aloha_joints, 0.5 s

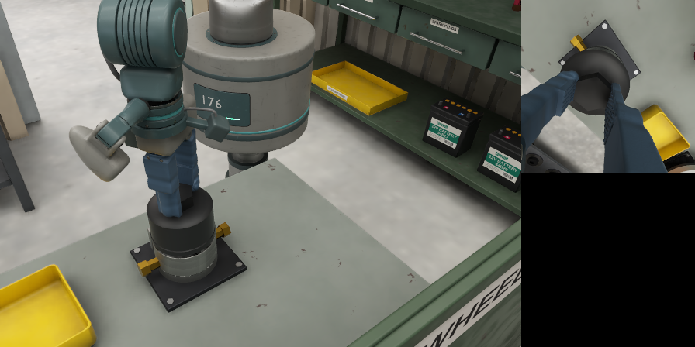R joints -14 40 92 0 47 101, 614 144 144, 0 0 -100, 100 5 0, 38. Torso joints 258. Base. Camera 998 423 567, -73 -28 -62, -36 93 1
[-0.243, 0.707, 1.602, -0.002, 0.829, 1.769, 0.42, 0.258, 0.000, 0.000, 0.000]

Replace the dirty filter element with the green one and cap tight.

[-0.271, 0.697, 1.619, 0.006, 0.833, 0.717, 0.01, 0.258, 0.000, 0.000, 0.000]
